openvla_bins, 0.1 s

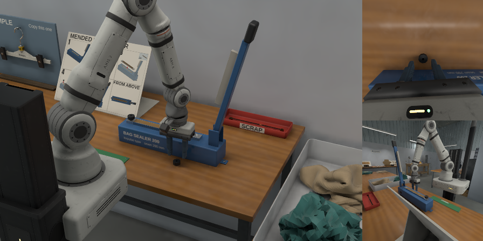R -13 112 1744, 0 87 49, -93 -18 33, 42. Base. Camera 1803, -1 -87 -49

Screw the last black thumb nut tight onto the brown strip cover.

128 128 128 128 128 128 98 128 128 128
